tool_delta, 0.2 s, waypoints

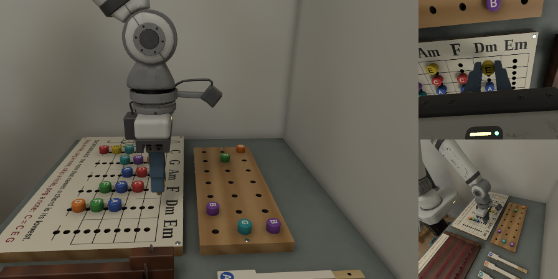R -79 249 445, 0 100 0, 7 0 -100, 21. Camera 305, 1 37 93, 100 -2 0

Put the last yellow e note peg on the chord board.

R403546501500500500491
